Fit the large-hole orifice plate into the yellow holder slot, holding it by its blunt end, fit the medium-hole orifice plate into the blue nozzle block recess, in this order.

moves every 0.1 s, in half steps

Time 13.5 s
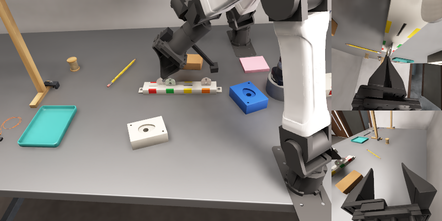C541 R498596496409525467462480590075 L486613426425565512488504401001

L496498498496502494500
L492494499495502487500
L487492499492504477500
L484494496490504467500
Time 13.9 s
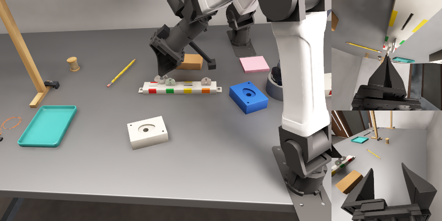C541 R498596496409525467462480590075 L484611427426567512488505401001

L487498495488506456500
L494504489486508446500
L501510483485508439500
L509514480484508435500
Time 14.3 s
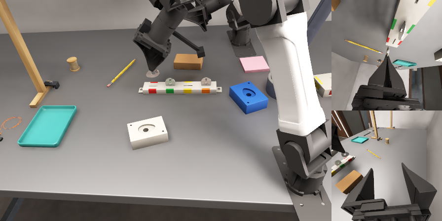C541 R498596496409525467462480590075 L477608429438578512489506401001

L515518476483510432500
L520520474484510430500
L525520472486510431500
L532520470488508436500
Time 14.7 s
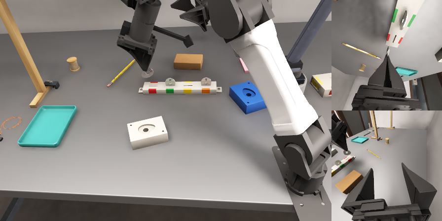C541 R498596496409525467462480590075 L473608429460591510489506401001

L537520470489508443500
L538516473490506457500
L534512477492506468500
L529508482
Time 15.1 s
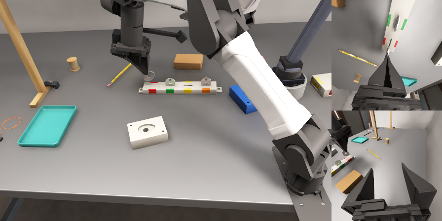C541 R498596496409525467462480590075 L474611427479597508488506401001

hold
hold
hold
L504512500
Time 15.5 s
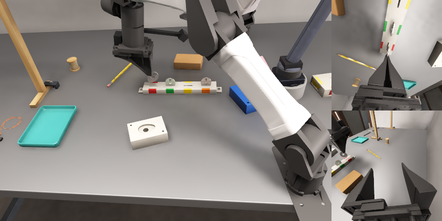C541 R498596496409525467462480590075 L476611426483598507487505401001

L502518501497502497500
L501522503
L500520504
L498514504498500499500
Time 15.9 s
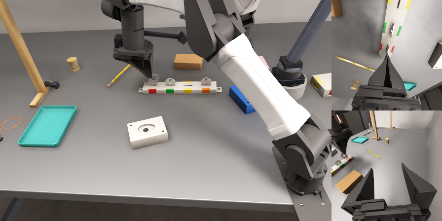C541 R498596496409525467462480590075 L477613426484599506487504401001

L498512504
L497514503498500499500
L497514503
hold
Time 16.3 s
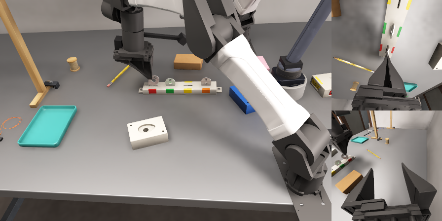C541 R498596496409525467462480590075 L477614426485599505487503401001

hold
L495508511504500500500
L492506518508500501500
L491506522511498500500
L491506527513498501500
L491506531514498502500
hold
L493510517506500502500
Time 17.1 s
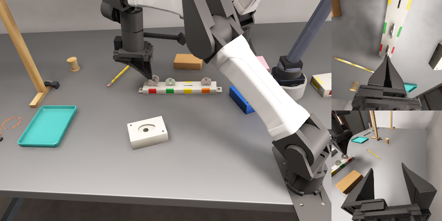C541 R498596496409525467462480590075 L477614426486599506487504401001

L497512503497502501500
L497516501496502500500
L497518501
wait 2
L499506502500500500500
L499496502502500501500
L498492504
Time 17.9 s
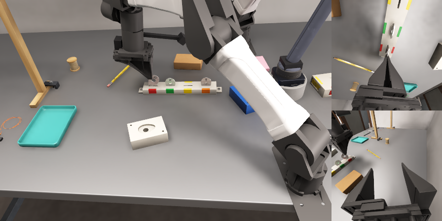C541 R498596496409525467462480590075 L477614426485599505487503401001

L499492506
L499494506502502501500
hold
L505504498
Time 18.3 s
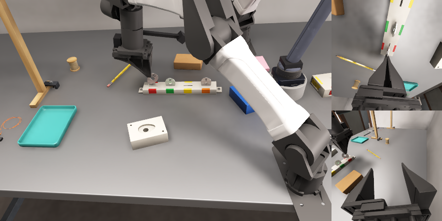C541 R498596496409525467462480590075 L476613427484599506487504401001

hold
hold
hold
L503500499
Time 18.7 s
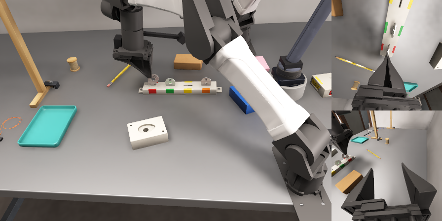C541 R498596496409525467462480590075 L477613427485599506487504401001

L503502497498500499500
L503506497
L501512498499500497500
L500514500499500497500
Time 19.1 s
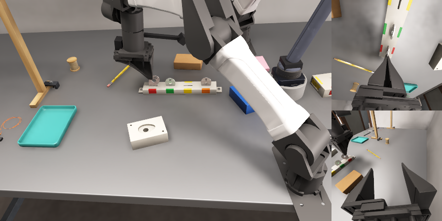C541 R498596496409525467462480590075 L477614426486599505487503401001

L498512499
L499514502
L499514502498500499500
hold
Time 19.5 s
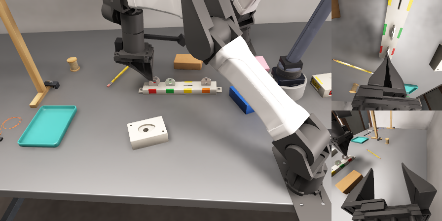C541 R498596496409525467462480590075 L477616426486599504487503401001

hold
hold
hold
L497504501498500499521
hold
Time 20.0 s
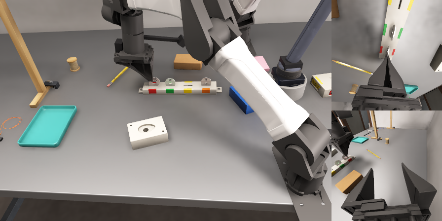C541 R498596496409525467462480590075 L477616426486599504487502401006

hold
hold
L504504495
hold
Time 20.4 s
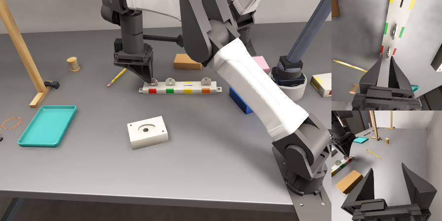C541 R498596496409525467462480590075 L476616427486599504487502401022

hold
hold
hold
L500500500500502504500
L500500500503502508500
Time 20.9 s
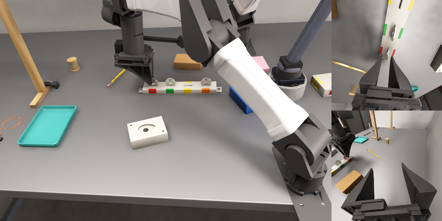C541 R498596496409525467462480590075 L477617426487599503487501401022

L499496502506502511500
L496494505509502515500
hold
hold
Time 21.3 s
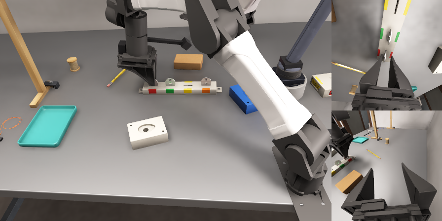C541 R498596496409525467462480590075 L479617425484599505486502401022

hold
hold
L491494505502502505478
hold
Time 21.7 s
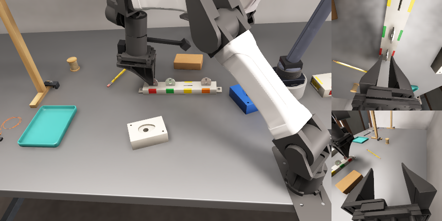C541 R498596496409525467462480590075 L478617426482598506486504401012

hold
hold
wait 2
L498492499499502502500
L499486497
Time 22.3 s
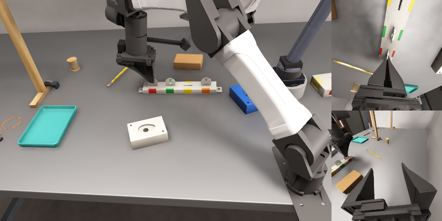C541 R498596496409525467462480590075 L477617426482598506486504401002

L502474496
L504460495
L510442496501500503500
L519430495501498503500
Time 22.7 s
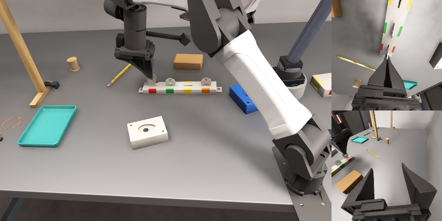C541 R498596496409525467462480590075 L477612427480598507486505401002

L541430491
L559438488
L579456488499496497500
L591476491
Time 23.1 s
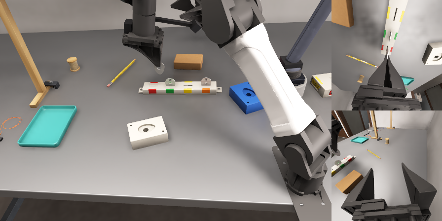C541 R498596496409525467462480590075 L484603426480598508485505401002

L594496494
L590512499502496501500
L571530502
L551540509505494504500
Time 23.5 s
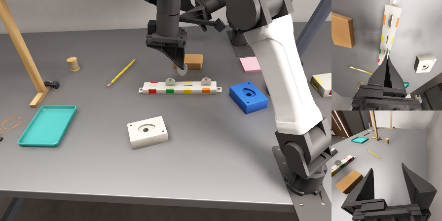C541 R498596496409525467462480590075 L501605423484599505484502401002

L525542513
L506536516
L494524515
L490514513
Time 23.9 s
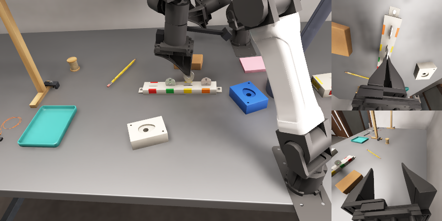C541 R498596496409525467462480590075 L504611423484599505486503401002

hold
L492500509
hold
hold
L497504501500498500500
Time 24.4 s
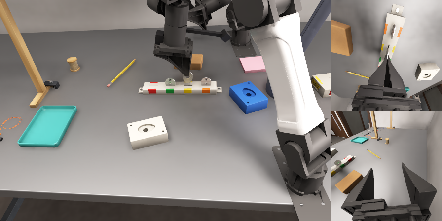C541 R498596496409525467462480590075 L504612424482598507486504401002

L499510497498500499500
L499512497497500497500
L500514500
L499514502
L499512502498500499500
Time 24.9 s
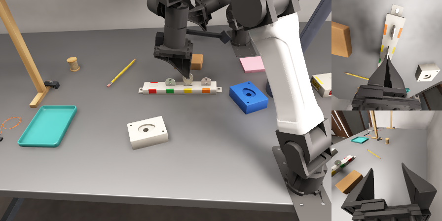C541 R498596496409525467462480590075 L504613424483598506486503401002

L497508501498500499500
L497508501
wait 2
L499506491494500499500
L502504479489502500500
L502506475487502501500
L503506468485502500500
L503506467483502499500
L502506466
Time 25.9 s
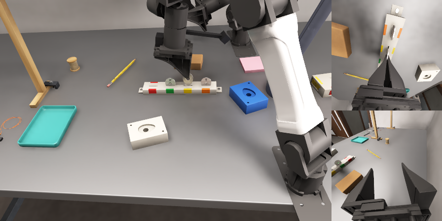C541 R498596496409525467462480590075 L504614423484599504486501401002

L499508482489502500500
L497510501500500500500
L498512506503500499500
L498512506
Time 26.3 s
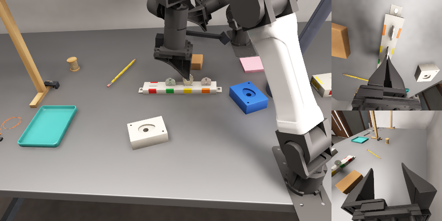C541 R498596496409525467462480590075 L504614423484599503486501401002

hold
L498506504501500498500
hold
hold
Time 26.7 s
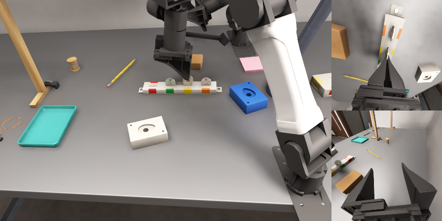C541 R498596496409525467462480590075 L503615423485599504486501401002

L498504504504500500500
L499508506506500501500
L499512506508500501500
L498512506510500502500
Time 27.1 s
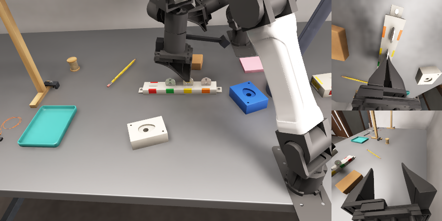C541 R498596496409525467462480590075 L504617423485599505487503401002

hold
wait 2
L497502507504502500523
hold
hold
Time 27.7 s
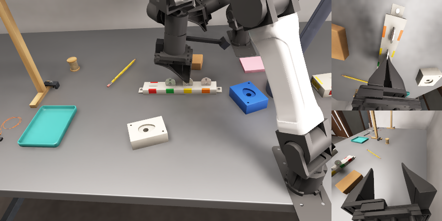C541 R498596496409525467462480590075 L503617423484599507487505401002

hold
L499502506502502501500
hold
hold
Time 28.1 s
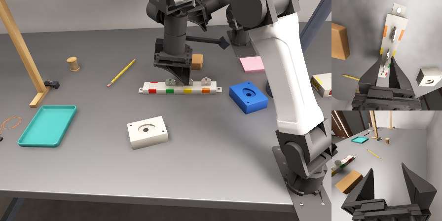C541 R498596496409525467462480590075 L503617424484598508487506401025

hold
L496498498
L493492495497502497500
L478486495496502494500
L456480496495504491500
L443486495
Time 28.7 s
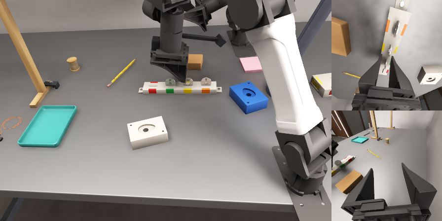C541 R498596496409525467462480590075 L500616425484598508487506401025

L444496494494504489500
L459508494
L476514494498506490500
L491512496
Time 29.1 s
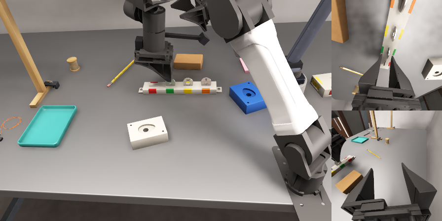C541 R498596496409525467462480590075 L491615425487599507488506401025

L501508498500504496500
hold
hold
L505504498496504498500
L507506494493504497500
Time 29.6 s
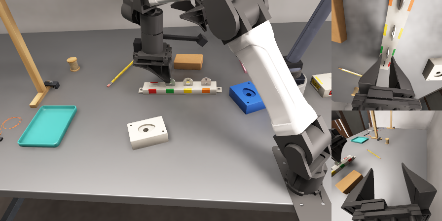C541 R498596496409525467462480590075 L490616425488599507487506401025

hold
L506506492
hold
hold
L502504494496502500476
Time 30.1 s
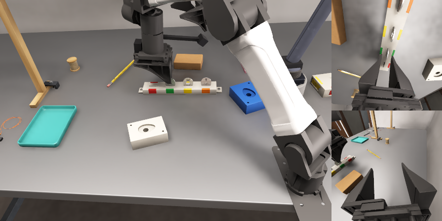C541 R498596496409525467462480590075 L491616425489599506486504401025

hold
hold
hold
hold
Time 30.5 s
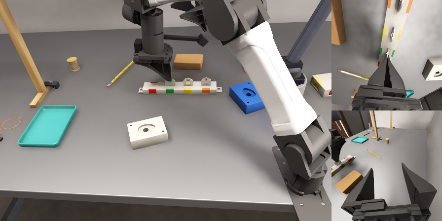C541 R498596496409525467462480590075 L491616425489599505486503401001

hold
L502496496498502499500
L502484496
L503462497501508503500
L505440498502516505500
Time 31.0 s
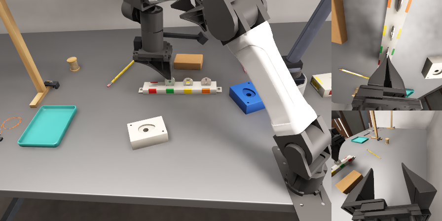C541 R498596496409525467462480590075 L491615425489599505486504401001

L509420495504532510500
L516408494506548516500
L529422488506566522500
L545446487502582525500
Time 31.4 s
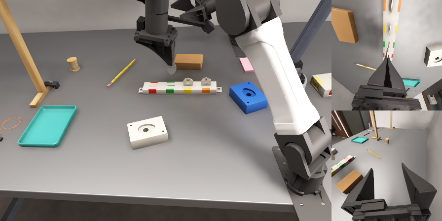C541 R498596496409525467462480590075 L494602425483598513466506406001

L557472483500592530500
L560488486501598533500
L559494488502602536500
L559494490503602538500
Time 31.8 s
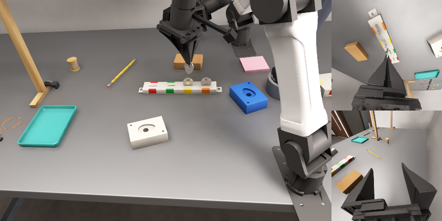C541 R498596496409525467462480590075 L506600420479596520429499430001

L558494492504602541500
L556492491506602542500
L555492489505600544500
L555490489505600545500
